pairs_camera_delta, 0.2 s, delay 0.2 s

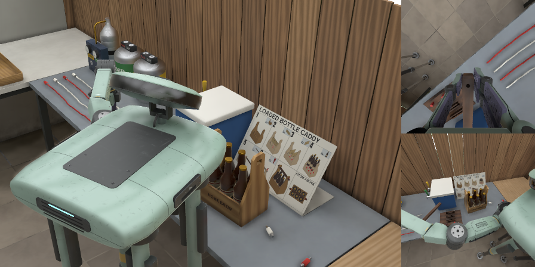R -385 -56 2089, -2 85 53, 5 -53 85, 23. Base. Camera 1261, 0 -85 -53

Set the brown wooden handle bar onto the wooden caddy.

position x=+79 y=-35 z=-10 rotation rx=-0.2 ry=+15.3 rz=+8.7 grip=-22
